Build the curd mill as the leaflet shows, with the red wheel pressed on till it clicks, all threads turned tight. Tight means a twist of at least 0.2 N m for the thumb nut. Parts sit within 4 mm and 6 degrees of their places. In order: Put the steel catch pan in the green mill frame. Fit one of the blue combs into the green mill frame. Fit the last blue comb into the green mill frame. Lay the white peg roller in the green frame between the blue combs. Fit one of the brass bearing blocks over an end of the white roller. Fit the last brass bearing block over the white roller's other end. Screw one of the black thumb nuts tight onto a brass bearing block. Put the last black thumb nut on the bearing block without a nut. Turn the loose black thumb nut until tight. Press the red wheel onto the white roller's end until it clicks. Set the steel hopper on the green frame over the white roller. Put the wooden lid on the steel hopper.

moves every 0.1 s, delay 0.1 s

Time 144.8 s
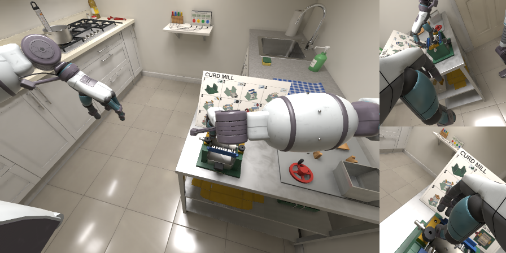C548 R521622352500598518503482598030t520536652i534586655m509586654e633552298 L421600353500600501400500507050t521491653i521394655m509446592e331546267

R479501489500497500500t501494501e486502512
R476500500500497500500t503496501
R479500512500497500500t504499501
R488501520499498500500t505503500
R500500523500498500500t504506499e499494502
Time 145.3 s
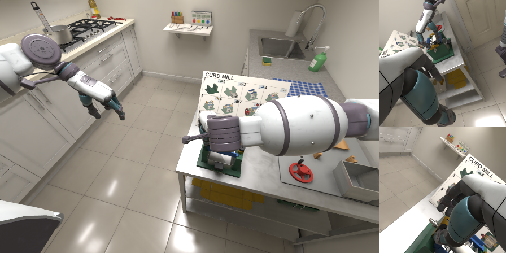C548 R512623350499598518497482598043t520523654i534586655m509586654e627554305 L421600353500600501400500507050t521491653i521394655m509446592e331546267

R512499520500497500500t502508499
R520500512500497500500t499508499
R524500501500497500500t495505499
R521501489500497501500t494501500
R513501480500497501500t495497500e516499484
